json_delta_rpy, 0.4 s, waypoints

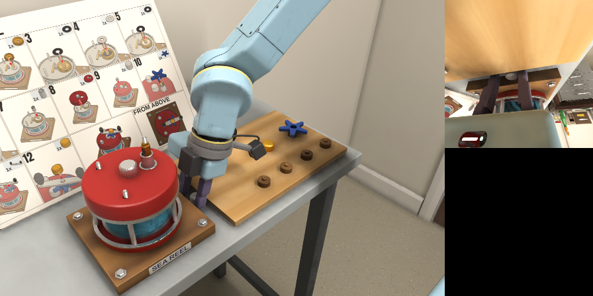R 506 258 17, 0 27 -96, -100 -1 -1, 32. Camera 137 515 449, 62 -52 -59, -65 -76 -1

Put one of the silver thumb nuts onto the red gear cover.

{"arm": {"position": {"x": -0.6, "y": -0.5, "z": -0.8}, "grip": 0.00}}
